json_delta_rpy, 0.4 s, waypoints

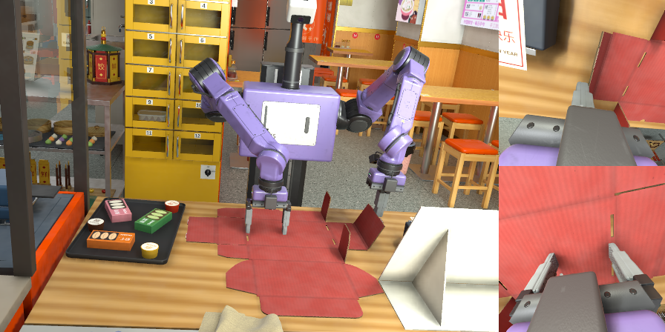R 529 -88 15, 0 0 -100, 4 -100 0, 94. L 502 235 77, 0 -6 -100, 3 -100 6, 0. Base. Camera 1853 -228 650, -95 6 -32, 3 100 8

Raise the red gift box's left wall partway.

{"right": {"position": {"x": -0.7, "y": 0.5, "z": -11.1}, "rotation": {"roll": -0.1, "pitch": 0.5, "yaw": 0.0}}, "left": {"position": {"x": -13.1, "y": -23.8, "z": -14.3}, "rotation": {"roll": -14.2, "pitch": -0.2, "yaw": 0.1}}, "base": {"forward": -0.1, "left": 0.0, "turn_left": 0.0}}
